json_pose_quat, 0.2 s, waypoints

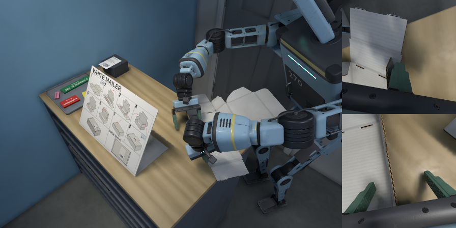R 605 -73 19, 1 50 -86, 100 0 2, 104. L 595 142 31, -32 -3 -95, 95 -2 -32, 0. Base. Camera 863 635 836, -17 -69 -71, -97 26 -2
{"right": {"position": [0.605, -0.073, 0.019], "rotation": [0.179, -0.681, -0.684, -0.190], "gripper": 0.104}, "left": {"position": [0.595, 0.142, 0.031], "rotation": [0.102, -0.704, -0.691, 0.127], "gripper": 0.000}, "base": [0.000, 0.000, 0.000]}

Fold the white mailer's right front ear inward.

{"right": {"position": [0.606, -0.072, 0.007], "rotation": [0.164, -0.680, -0.688, -0.194]}, "left": {"position": [0.573, 0.138, 0.041], "rotation": [0.098, -0.704, -0.692, 0.126]}}
